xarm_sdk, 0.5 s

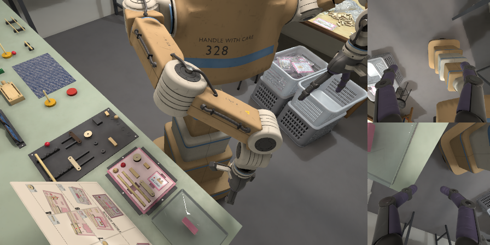R 445 -107 77, 0 1 -100, -83 55 0, 47, tips 0 -32 146, 0 32 147. L 299 233 290, 0 0 -100, 0 -100 0, 126, tips 0 75 146, 0 -74 147. Base. Camera 633 -379 757, -56 25 -79, 31 95 8
right.set_servo_cartesian([444.6, -107.4, 77.3, -180.0, 0.4, -123.4])
right.set_gripper_position(318)
right.move_thumb(0.0, -32.1, 146.5)
right.move_index(0.0, 31.7, 146.8)
left.set_servo_cartesian([299.1, 233.3, 289.8, -180.0, 0.1, -0.1])
left.set_gripper_position(850)
left.move_thumb(0.0, 74.6, 146.0)
left.move_index(0.0, -74.1, 146.5)
base.move(0.0, 0.0, 0.0)

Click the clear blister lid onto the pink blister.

right.set_servo_cartesian([465.4, -159.7, 78.2, -180.0, 0.2, -132.1])
right.set_gripper_position(196)
right.move_thumb(0.0, -21.7, 146.5)
right.move_index(0.0, 23.0, 146.8)
left.set_servo_cartesian([299.0, 233.6, 289.8, -179.9, 0.0, -0.1])
base.move(0.0, -0.1, 0.0)
